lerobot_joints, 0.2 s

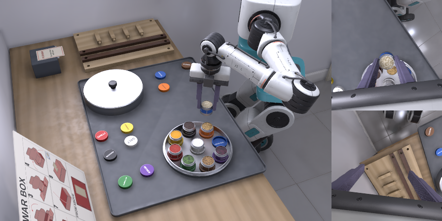R joints 125 17 -107 67 -57 98 -133, 514 -107 253, 0 0 -100, 0 100 0, 128. L joints 96 117 -78 139 101 -103 115, 202 430 96, 0 -1 -100, -100 -5 0, 44. Torso joints 268. Base. Camera 100 1378 983, 19 -69 -69, -97 -25 -1
{"right_j1.pos": 124.8, "right_j2.pos": 16.9, "right_j3.pos": -107.1, "right_j4.pos": 67.0, "right_j5.pos": -57.2, "right_j6.pos": 97.8, "right_j7.pos": -132.7, "right_grip.pos": 100, "left_j1.pos": 96.0, "left_j2.pos": 117.5, "left_j3.pos": -78.3, "left_j4.pos": 139.0, "left_j5.pos": 101.5, "left_j6.pos": -102.8, "left_j7.pos": 115.5, "left_grip.pos": 35, "t1.pos": 267.5, "forward.pos": 0.0, "left.pos": 0.0, "turn_left.pos": 0.0}

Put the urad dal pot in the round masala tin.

{"right_j1.pos": 124.9, "right_j2.pos": 16.8, "right_j3.pos": -107.1, "right_j4.pos": 66.7, "right_j5.pos": -57.2, "right_j6.pos": 98.1, "right_j7.pos": -132.9, "right_grip.pos": 100, "left_j1.pos": 87.9, "left_j2.pos": 127.7, "left_j3.pos": -73.5, "left_j4.pos": 135.4, "left_j5.pos": 101.4, "left_j6.pos": -99.3, "left_j7.pos": 103.2, "left_grip.pos": 27, "t1.pos": 265.6, "forward.pos": 0.1, "left.pos": 0.2, "turn_left.pos": 0.0}
